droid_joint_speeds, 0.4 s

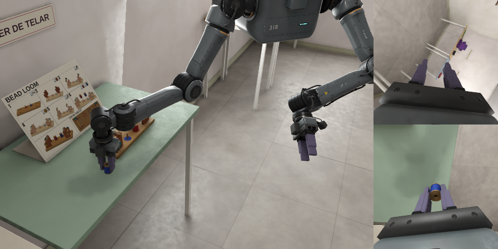R joints 10 27 67 63 25 -92 -61, 199 -771 107, 0 -1 -100, 53 84 0, 26. L joints 50 11 -108 96 45 -64 -29, 480 -116 210, 83 -30 -47, 49 0 87, 41. Torso joints 702. Base. Camera 1187 -823 952, -77 28 -57, 33 94 1

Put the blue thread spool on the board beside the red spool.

[-0.39, -0.33, 0.34, 0.83, -0.19, -0.46, -0.47, 1.00, 0.00, 0.00, 0.00, 0.00, 0.00, 0.00, 0.00, 0.56, 0.000, 0.000, 0.000, 0.000]
